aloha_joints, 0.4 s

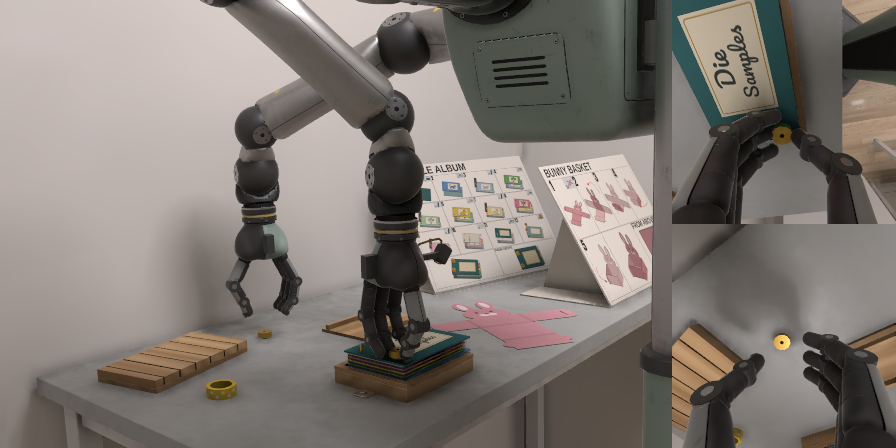R joints 88 -1 -126 53 -59 19 -92, 625 -47 59, -1 0 -100, -46 -89 1, 44, tips 0 -32 145, 23 30 147, 0 30 146, -23 30 146. L joints 100 -4 -134 127 -47 -17 -168, 279 39 68, 1 0 -100, -95 32 -1, 19, tips 0 17 145, 23 -12 146, 0 -20 147, -23 -12 146. Torso joints 815. Base. Camera -289 830 376, 64 -76 -14, -77 -64 -4
[1.753, -0.063, -2.343, 2.224, -0.819, -0.292, -2.932, 0.15, 0.000, 0.017, 0.145, 0.023, -0.012, 0.146, 0.000, -0.020, 0.147, -0.023, -0.012, 0.146, 1.528, -0.020, -2.198, 0.922, -1.028, 0.328, -1.613, 0.35, 0.000, -0.032, 0.145, 0.023, 0.030, 0.147, 0.000, 0.030, 0.146, -0.023, 0.030, 0.146, 0.815, 0.000, 0.000, 0.000]

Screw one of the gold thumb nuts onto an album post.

[1.755, -0.061, -2.345, 2.221, -0.814, -0.285, -2.970, 0.03, 0.000, 0.015, 0.144, 0.023, -0.013, 0.146, 0.000, -0.016, 0.147, -0.023, -0.013, 0.145, 1.527, -0.021, -2.198, 0.921, -1.028, 0.329, -1.613, 0.35, 0.000, -0.032, 0.145, 0.023, 0.030, 0.147, 0.000, 0.030, 0.147, -0.023, 0.030, 0.147, 0.815, 0.000, 0.000, 0.000]
